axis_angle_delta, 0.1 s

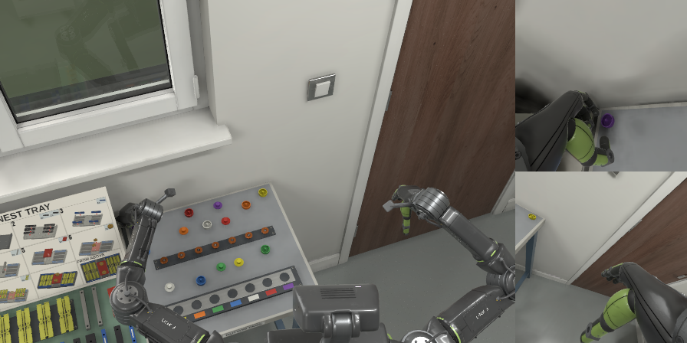R 452 -279 1038, 0 0 -100, 100 0 0, 96, tips 15 -12 123, 21 106 124, 4 106 125, -13 107 122, -28 104 102. L 607 507 833, 1 1 -100, -69 -72 -2, 24, tips 17 -20 106, 17 -74 108, 6 -43 74, -10 -40 66, -21 -39 60. Base. Camera -444 207 2406, 62 -5 -78, -8 -100 0

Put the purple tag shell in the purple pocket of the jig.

right position: 0.0 0.0 0.0; rotation: 0.97 -0.19 0.15 0.1
left position: 0.7 0.6 -0.2; rotation: 0.05 0.01 1.00 9.0; gripper: 2.4; thumb: 0.0 -0.1 0.0; index: 0.0 0.0 0.0; middle: 0.0 0.0 -0.1; ring: 0.0 0.0 0.0; little: 0.0 0.0 0.1
base: 0.0 0.0 0.0
